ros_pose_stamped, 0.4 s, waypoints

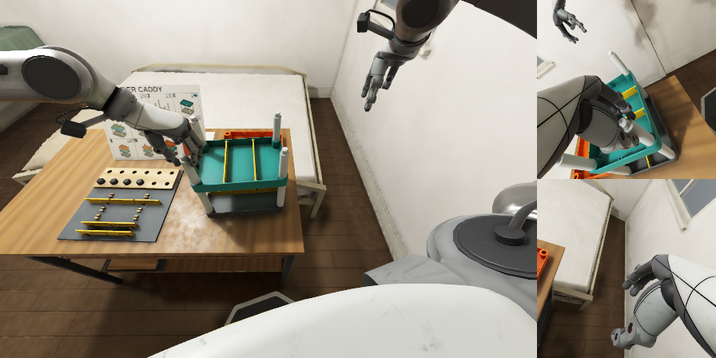R 510 -419 357, -9 8 -99, 76 -64 -12, 66, tips 12 11 134, 26 95 135, 6 92 135, -11 43 71. L 504 78 284, -1 -1 -100, 9 100 -1, 22, tips 16 -34 136, 27 -71 136, 7 -72 136, -11 -43 71. Base. Head -17 52. Camera 128 -24 627, 59 -18 -79, -30 -95 0
right_pose: {position: {x: 0.5103, y: -0.4195, z: 0.3572}, orientation: {x: -0.906, y: -0.420, z: 0.022, w: 0.057}}
right_gripper: {position: 0.0658}
right_thumb: {thumb_x: 0.0122, thumb_y: 0.0114, thumb_z: 0.1339}
right_index: {index_x: 0.0256, index_y: 0.0950, index_z: 0.1353}
right_middle: {middle_x: 0.0065, middle_y: 0.0917, middle_z: 0.1353}
right_ring: {ring_x: -0.0107, ring_y: 0.0434, ring_z: 0.0712}
left_pose: {position: {x: 0.5038, y: 0.0784, z: 0.2837}, orientation: {x: -0.047, y: -0.999, z: 0.006, w: 0.003}}
left_gripper: {position: 0.0219}
left_thumb: {thumb_x: 0.0156, thumb_y: -0.0339, thumb_z: 0.1361}
left_index: {index_x: 0.0271, index_y: -0.0715, index_z: 0.1365}
left_middle: {middle_x: 0.0067, middle_y: -0.0725, middle_z: 0.1362}
left_ring: {ring_x: -0.0108, ring_y: -0.0430, ring_z: 0.0714}
base: {forward: 0.0000, left: 0.0000, turn_left: 0.000}
head: {pan: -0.301, tilt: 0.901}

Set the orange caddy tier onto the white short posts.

right_pose: {position: {x: 0.5666, y: -0.3833, z: 0.2830}, orientation: {x: -0.955, y: -0.278, z: 0.028, w: 0.096}}
right_gripper: {position: 0.0351}
right_thumb: {thumb_x: 0.0142, thumb_y: 0.0265, thumb_z: 0.1339}
right_index: {index_x: 0.0256, index_y: 0.0771, index_z: 0.1352}
right_middle: {middle_x: 0.0065, middle_y: 0.0743, middle_z: 0.1354}
right_ring: {ring_x: -0.0105, ring_y: 0.0434, ring_z: 0.0714}
left_pose: {position: {x: 0.5177, y: 0.0906, z: 0.3465}, orientation: {x: 0.034, y: -0.999, z: 0.005, w: 0.001}}
left_gripper: {position: 0.0384}
left_thumb: {thumb_x: 0.0147, thumb_y: -0.0242, thumb_z: 0.1340}
left_index: {index_x: 0.0257, index_y: -0.0773, index_z: 0.1356}
left_middle: {middle_x: 0.0067, middle_y: -0.0806, middle_z: 0.1351}
left_ring: {ring_x: -0.0108, ring_y: -0.0431, ring_z: 0.0714}
base: {forward: 0.0001, left: 0.0000, turn_left: 0.000}
